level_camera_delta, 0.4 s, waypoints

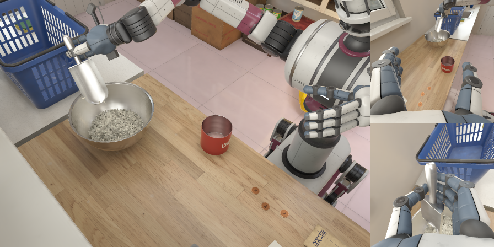R -318 529 740, -88 46 12, 29 31 90, 9, tips 0 -14 144, 23 15 146, 0 12 147, -23 12 146. L 288 481 478, -93 29 23, 29 19 94, 126, tips 0 76 145, 23 -74 147, 0 -74 147, -23 -74 147. Camera 800, 1 75 66, 100 -1 0

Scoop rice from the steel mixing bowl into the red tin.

R503514499500500500491t500524488i500486494m500484493r500487494 L500500500
